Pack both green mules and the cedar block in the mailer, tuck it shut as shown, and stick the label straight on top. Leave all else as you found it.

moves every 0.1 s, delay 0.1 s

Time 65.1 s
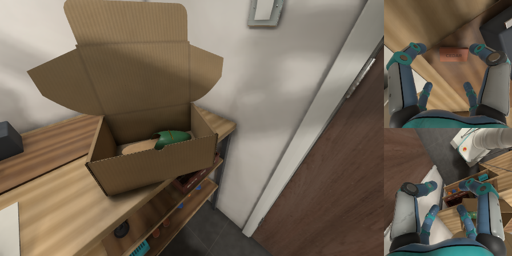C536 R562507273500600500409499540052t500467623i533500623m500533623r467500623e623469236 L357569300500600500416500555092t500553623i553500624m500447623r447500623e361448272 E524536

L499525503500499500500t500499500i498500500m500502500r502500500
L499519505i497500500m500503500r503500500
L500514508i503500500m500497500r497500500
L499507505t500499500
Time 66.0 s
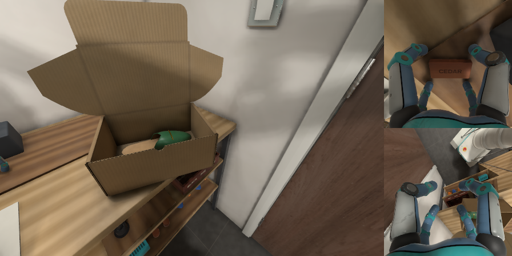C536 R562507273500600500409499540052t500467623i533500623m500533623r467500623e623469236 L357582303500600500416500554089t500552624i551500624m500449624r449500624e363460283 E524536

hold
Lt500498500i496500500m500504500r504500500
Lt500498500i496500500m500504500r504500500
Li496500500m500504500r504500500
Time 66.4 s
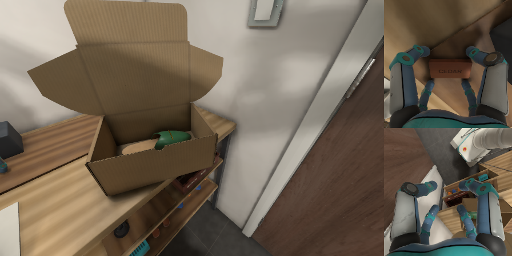C536 R562507273500600500409499540052t500467623i533500623m500533623r467500623e623469236 L357582303500600500416500554080t500547624i547500624m500453624r453500624e363460283 E524536

Lt500496500i495500500m500505500r505500500
Lt500495500i495500500m500505500r505500500
Li495500500m500505500r505500500
Lt500495500i495500500m500505500r505500500
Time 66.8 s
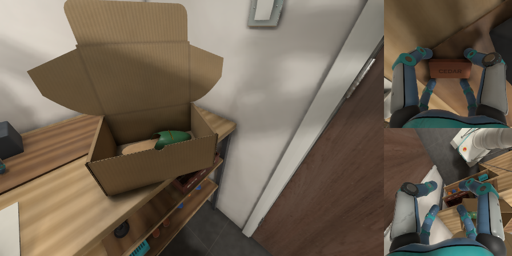C536 R562507273500600500409499540052t500467623i533500623m500533623r467500623e623469236 L357582303500600500416500554071t500542624i541500624m500458624r459500624e363460283 E524536

Lt500495500i494500500m500505500r505500500
Lt500494500i494500500m500505500r505500500
Lt500494500i494500500m500506500r506500500
Lt500494500i494500500m500506500r506500500
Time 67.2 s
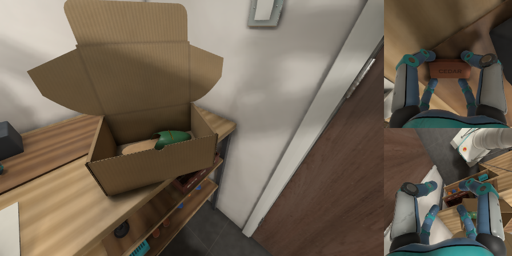C536 R562507273500600500409499540052t500467623i533500623m500533623r467500623e623469236 L357582303500600500416500554059t500536624i535500624m500464624r464500624e363460283 E524536

Lt500494500i494500500m500506500r506500500
Lt500494500i494500500m500506500r506500500
Lt500497499i495500499m500505499r505500499
Lt500494498i490500497m500510497r510500497
Lt500490496i485500494m500515494r515500494
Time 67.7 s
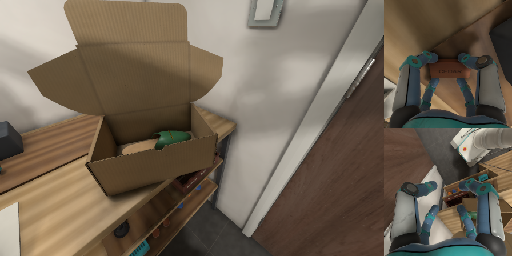C536 R562507273500600500409499540052t500467623i533500623m500533623r467500623e623469236 L357582303500600500416500554051t500532624i532500624m500468624r468500624e363460283 E524536

hold
L500495497
L501486491m500513496r512500496
L501476489
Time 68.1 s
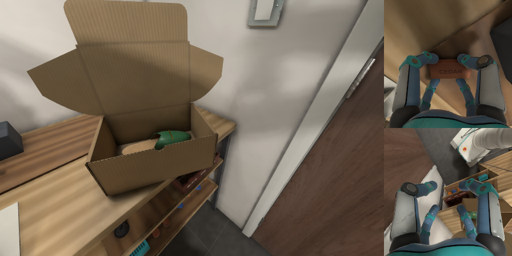C536 R562507273500600500409499540052t500467623i533500623m500533623r467500623e623469236 L357582303500600500416500554048t500530623i530500623m500469623r470500623e363459283 E524536

L500467492
L502462496
L506461500
L518467504499501500500
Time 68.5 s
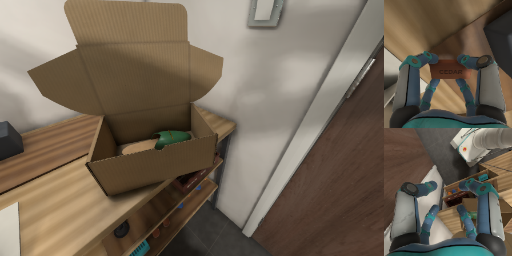C536 R562507273500600500409499540052t500467623i533500623m500533623r467500623e623469236 L358567299500600500416500554047t500530623i530500623m500469623r470500622e361448273 E524536

L535478508499503500500
L545484509498507500500
L548485509497512500500
L548485508497516499500
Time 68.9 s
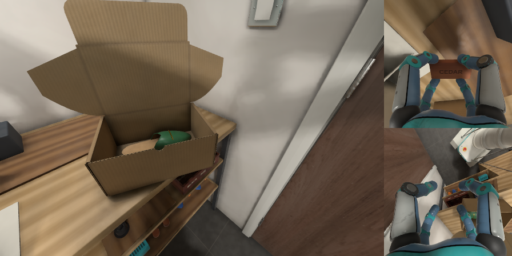C536 R562507273500600500409499540052t500467623i533500623m500533623r467500623e623469236 L373557303499600498420501560048t500530623i530500623m500469623r470500622e361443267 E524536

L548485506496517499500
L549484505495517499500
L549484505495517499500
L549484504496516499500
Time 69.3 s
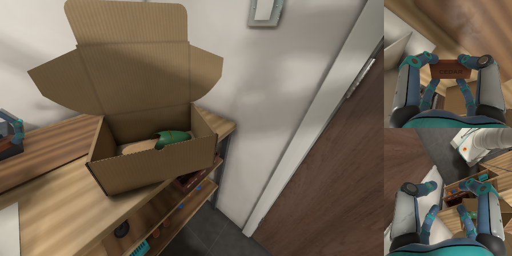C536 R562507273500600500409499540052t500467623i533500623m500533623r467500623e623469237 L392552305499600492436505577048t500530623i530500623m500469623r470500622e362445272 E524536

L549484503497516499500
L548484503497517498500
L548486503497517498500
L549488504498516498500e517513535
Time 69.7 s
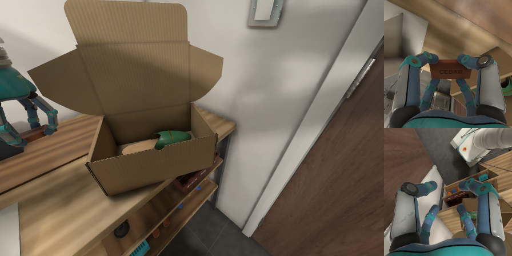C536 R562507273500600500409499540052t500467623i533500623m500533623r467500623e623469236 L416544307498599487460511591048t500530623i530500623m500469623r470500622e365450283 E524536

L550489505500516497500e523511537
L550491506501517497500
L550494507502516497500
L550496509503516497500
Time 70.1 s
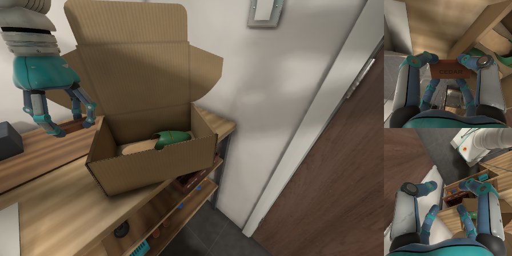C536 R562507273500600500409499540052t500467623i533500623m500533623r467500623e623469236 L438541310498599487485512598048t500530623i530500623m500469623r470500622e374456299 E524536

L549498511503517497500
L549500512504517497500
L548503513504516498500
L548505514504516498500e544512524
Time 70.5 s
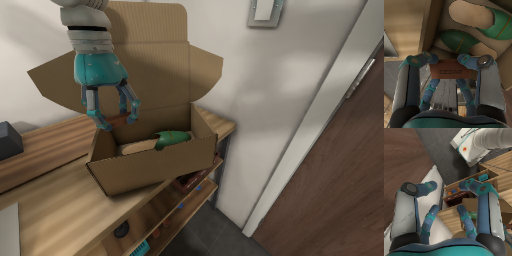C536 R562507273500600500409499540052t500467623i533500623m500533623r467500623e623470236 L460541315499600493511507599048t500530623i530500623m500469623r470500622e390463313 E524536

L547506515504517498500e544510520
L545508516504516499500e545510517
L544509517503516499500
L538509515502512499500
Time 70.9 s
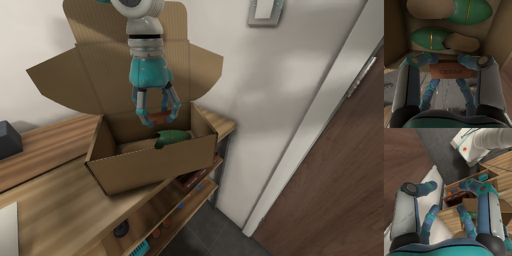C536 R562506273500600500409499540052t500467623i533500623m500533623r467500623e623469236 L481544323499600498535502594048t500530623i530500623m500469623r470500622e410467322 E524536

L528509511501506499500
L516506507
L506502503
hold
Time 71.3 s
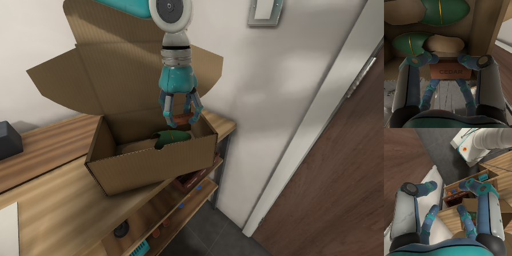C536 R562507273500600500409499540052t500467623i533500623m500533623r467500623e623469236 L492548328500600499543501590048t500530623i530500623m500469623r470500622e423472325 E524536

hold
hold
L499512499501500500500
L499526499
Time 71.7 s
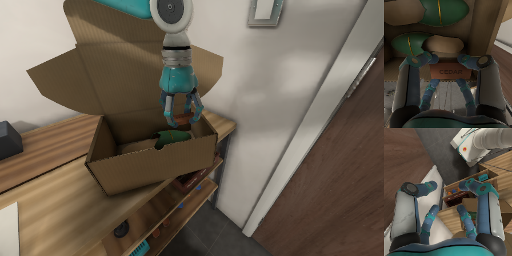C536 R562507273500600500409499540052t500467623i533500623m500533623r467500623e623469236 L492548328500600500543500590048t500530623i530500623m500469623r470500622e423472325 E524536

L499534498
L499538499
L500538499
L499535499
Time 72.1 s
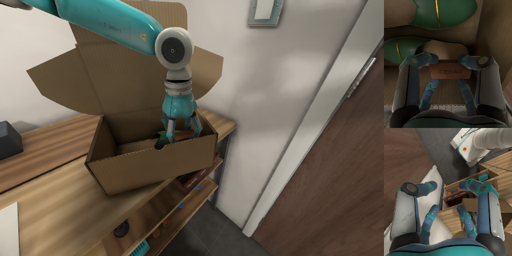C536 R562507273500600500409499540052t500467623i533500623m500533623r467500623e623469236 L491565328500600500543500590048t500530623i530500623m500469623r470500622e425480324 E524536

L499529499
L500524499
L500518499
L500512499
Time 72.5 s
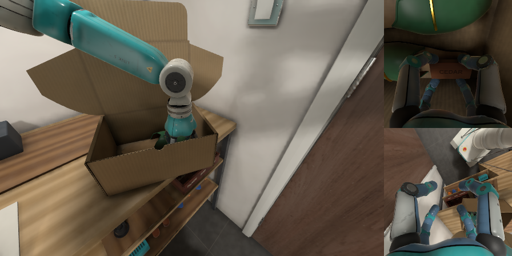C536 R562507273500600500409499540052t500467623i533500623m500533623r467500623e623469236 L491577328500600500543500590048t500530623i530500623m500469623r470500622e428489323 E524536

L499505499
hold
hold
Lt500495499i493500498m500507498r506500499
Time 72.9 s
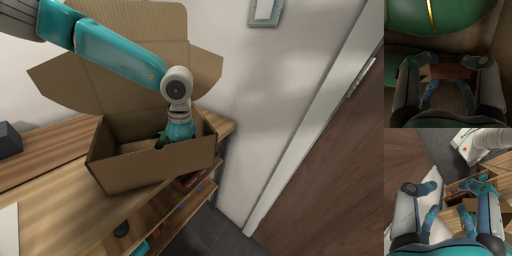C536 R562507273500600500409499540052t500467623i533500623m500533623r467500623e623469236 L491580327500600500543500590048t500530623i530500623m500469623r470500622e428491322 E524536

Lt500501500i499500500m500501500r501500500
Lt500502500i501500500m500499500r499500500
Lt500503500i503500500m500497500r497500500
L500499499t500503500i503500500m500496500r496500500
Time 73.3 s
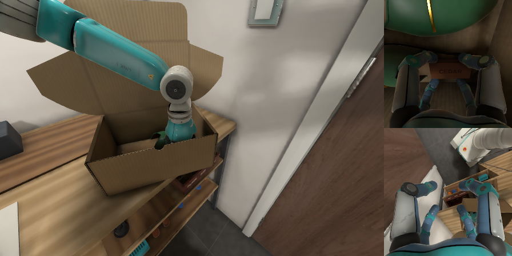C536 R562507273500600500409499540052t500467623i533500623m500533623r467500623e623469236 L491580327500600500543500590052t500533623i532500623m500467623r468500623e428491322 E524536

Lt500506500i507500500m500493500r493500500
Lt500506500i507500500r493500500
Li505500500r496500500
Lt500502500r498500500
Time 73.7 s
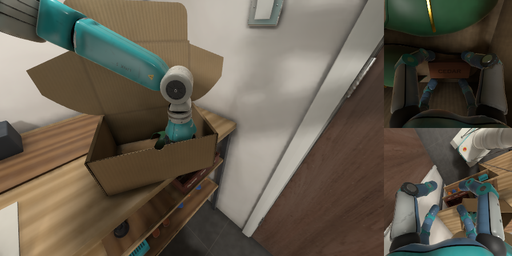C536 R562507273500600500409499540052t500467623i533500623m500533623r467500623e623469236 L491580327500600500543500590064t500539623i538500623m500461623r461500623e428491322 E524536

hold
R502499504501502500500e502497498 L500492500
R506500512502506500500e502491498 L500481500
R510502520504510500500e501491499 L499473500
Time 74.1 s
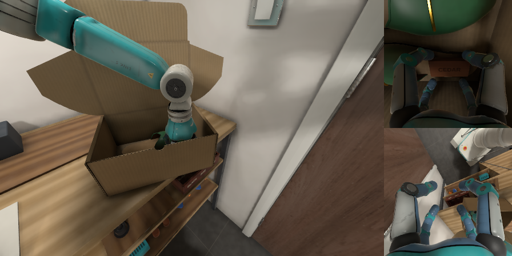C536 R563507275500600501410499543052t500467623i533500623m500533623r467500623e623469236 L491578327500600500543500590066t500540623i539500623m500460623r461500623e428491322 E524536

R512503527505513500500e501497500 L498470501
R514503531505515500500 L499465504
R514503532506515500500 L497459505
R514503531506515500500 L497455507500501501500
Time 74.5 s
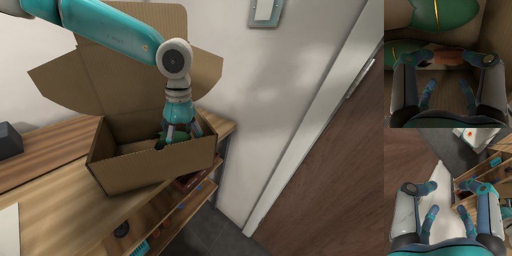C536 R568509286500600507418496557052t500467623i533500623m500533623r467500623e623467236 L491567328500600500543500590066t500540623i539500623m500460623r461500623e425483324 E524536

R514503531506515500500 L497455507501502501500
R514504531506515501500 L497462504503506500500e494475501
R514503530506515500500 L498472501506511500500
R511502525505513500500 L498479498508514501500
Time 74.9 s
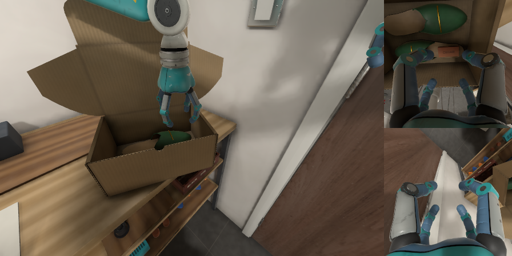C536 R574511300502599515434490574052t500467623i533500623m500533623r467500623e621469239 L490549331500600503547498588066t500540623i539500623m500460623r461500623e422472325 E524536

R508501519504510500500 L497481497508515502500
R505500512503506500500 L495481496507515502500
R502499504 L494481496506516501500
L492481496505516500500
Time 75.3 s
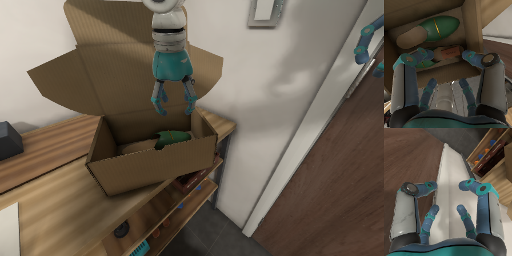C536 R578512310504598520446486583052t500467623i533500623m500533623r467500623e619470241 L489540331500599514565490575066t500540623i539500623m500460623r461500623e420465325 E524536

L491481495504516500500
L491484495502513500500
L492488496502510500500
L495491497502506500500
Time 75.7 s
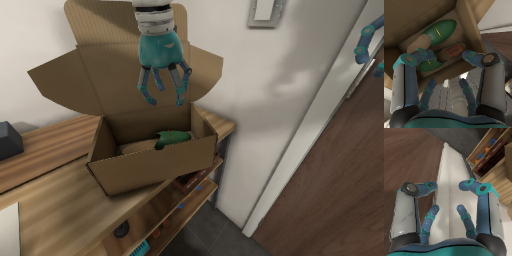C536 R578512310504598520446485583052t500467623i533500623m500533623r467500623e619470241 L485533329503598519581486557066t500540623i539500623m500460623r461500623e414460323 E524536

hold
L499498499500501500500
hold
hold
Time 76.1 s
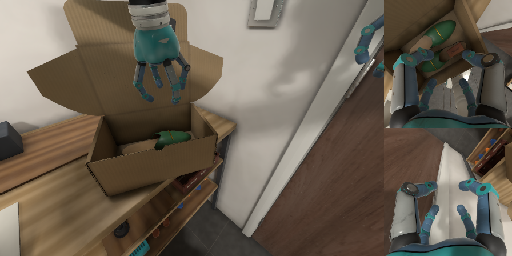C536 R578512310504598520446485583052t500467623i533500623m500533623r467500623e619470241 L484531329505598521584485552066t500540623i539500623m500460623r461500623e412459322 E524536

R499498500 B500499503
B499499512
R499499499 L499499500 B497499527
R497498498 L497499499500499500500 B496500540
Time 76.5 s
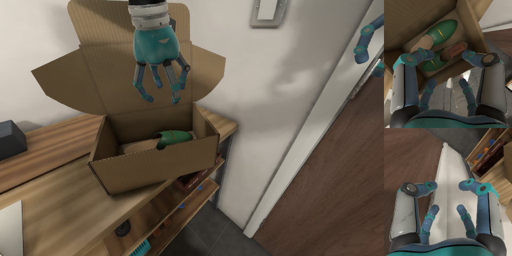C536 R578512310504598520446485583052t500467623i533500623m500533623r467500623e619470240 L484531329505598520584485552066t500540623i539500623m500460623r461500623e413459323 E524536

R497498499 B495501549
B494503559
L500499500 B493505567
B493506573
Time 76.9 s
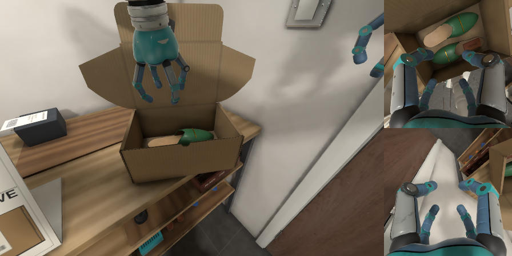C536 R578512310504598520446485583052t500467623i533500623m500533623r467500623e619470242 L483531329504598521584485553066t500540623i539500623m500460623r461500623e412459323 E524536

R499498499 L499498499 B493509575
B494512575
R500499501 B494514574
B495516568
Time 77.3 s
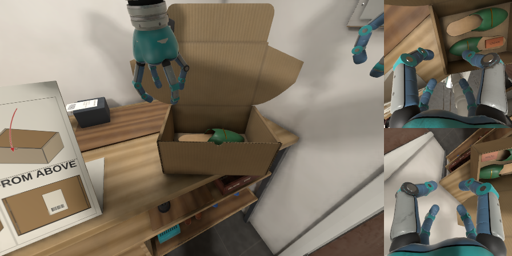C536 R578512310504598520446485583052t500467623i533500623m500533623r467500623e619470239 L483531329504598521584485553066t500540623i539500623m500460623r461500623e414459325 E524536

B496518560
R500499499 B497520546
B498522531
L501499500 B500523516
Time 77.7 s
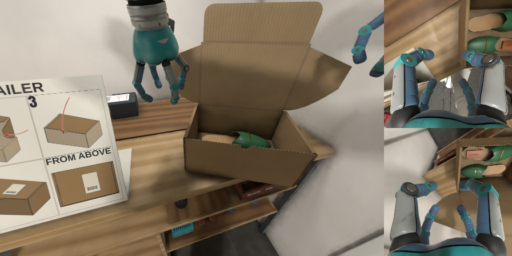C536 R578512310504598520446485583052t500467623i533500623m500533623r467500623e619470241 L483531329505598521584485553066t500540623i539500623m500460623r461500623e413459323 E524536

hold
R500498498
L500498498
hold
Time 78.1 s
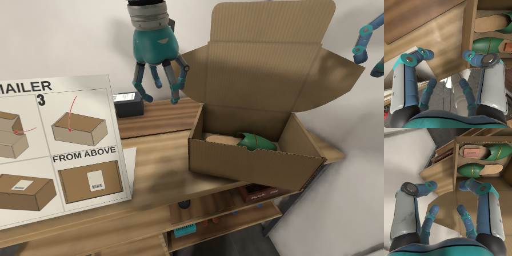C536 R578512310504598520446485583052t500467623i533500623m500533623r467500623e618470241 L483531329504598520584485553066t500540623i539500623m500460623r461500623e411459322 E524536

hold
hold
hold
R506497511499500500500 L500488510t500495500i495500500m500505500r505500500 B500500500
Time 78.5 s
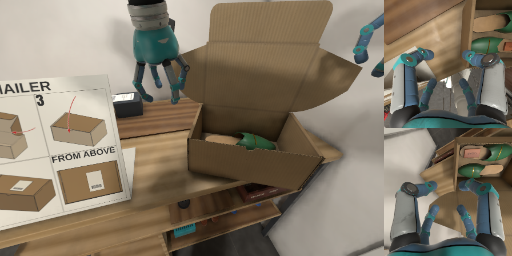C536 R578512310504598520446485583052t500467623i533500623m500533623r467500623e619470241 L483531329504598521584485553066t500540623i539500623m500460623r461500623e412459322 E524536

R514495525498500500500 L500477523
R519494536497500501500 L499469533t500495500i495500500m500505500
R523493540497500501500 L499464537501500500500t500498500m500502500
R525493541499499500500 L499465541t500495499i492500499m500508499r508500499
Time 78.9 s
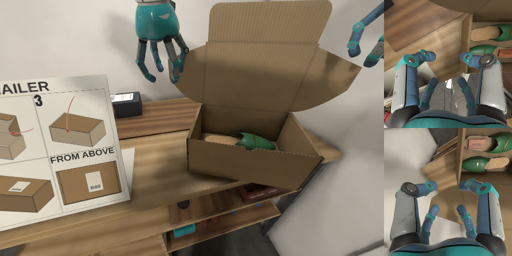C536 R583511320504598517446487583052t500467623i533500623m500533623r467500623e614469246 L484523338504598520584485553058t500535623i535500623m500464623r465500623e411455321 E524536

R526494541502499499500 L500470544t500498500i497500500m500503500r503500500
R525494538504499499500 L501479544t500494499i492500498m500508498r508500498
R522494534504500499500 L502485542500500500500t500501500i502500500m500498500r498500500
R516502523503500499500 L501495533
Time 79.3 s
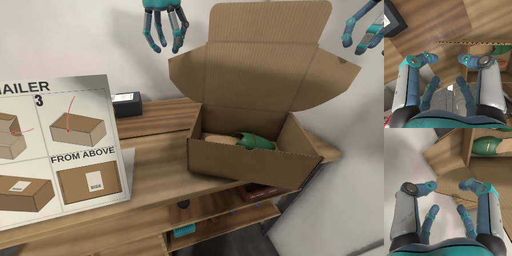C536 R596508339503598518445486582052t500467623i533500623m500533623r467500623e601466256 L484510359504598521584485553047t500531623i529500622m500470622r471500622e413452322 E524536

R508514511 L500507522r496500501
R503522503 L500518511
R501525500 L501524503
R500526499 L500527500
